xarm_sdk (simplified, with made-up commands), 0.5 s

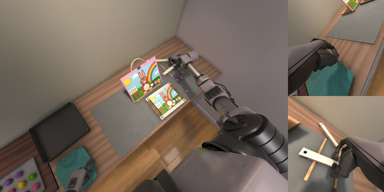R 498 -604 61, 0 0 -100, 99 -15 0, 20, tips 15 22 109, 23 71 110, 5 43 74, -11 41 66, -27 38 59. L 260 329 94, -1 0 -100, -85 53 1, 0, tips 33 -78 94, 26 -110 122, 5 -40 64, -11 -37 58, -27 -36 54. Base. Head -39 69. Camera 203 -36 828, 28 -23 -93, -63 -77 0
right.set_servo_cartesian([497.9, -604.0, 60.9, 180.0, 0.0, 81.4])
right.set_gripper_position(174)
right.move_thumb(15.1, 22.3, 108.7)
right.move_index(23.1, 70.7, 109.5)
right.move_middle(5.0, 43.1, 74.2)
right.move_ring(-11.4, 40.5, 65.7)
right.move_little(-27.1, 37.7, 59.3)
left.set_servo_cartesian([259.5, 329.2, 94.2, 179.4, -0.3, -121.7])
left.set_gripper_position(0)
left.move_thumb(33.0, -78.0, 94.3)
left.move_index(26.4, -110.2, 121.7)
left.move_middle(5.0, -40.4, 63.9)
left.move_ring(-11.2, -37.1, 58.4)
left.move_little(-26.9, -36.4, 54.4)
base.move(0.0, 0.0, 0.0)
head.move(-39.4, 68.7)

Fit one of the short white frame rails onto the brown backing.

right.set_servo_cartesian([497.3, -603.7, 40.2, 180.1, 0.0, 81.3])
right.set_gripper_position(176)
right.move_thumb(15.2, 22.8, 108.7)
right.move_index(22.6, 70.3, 109.5)
right.move_middle(5.0, 43.1, 73.7)
right.move_ring(-11.4, 40.5, 65.8)
right.move_little(-27.2, 37.6, 58.8)
left.move_thumb(32.5, -78.6, 93.7)
left.move_index(26.7, -109.5, 121.6)
left.move_middle(5.0, -40.1, 63.8)
left.move_ring(-11.2, -37.0, 58.9)
left.move_little(-26.7, -36.0, 54.9)
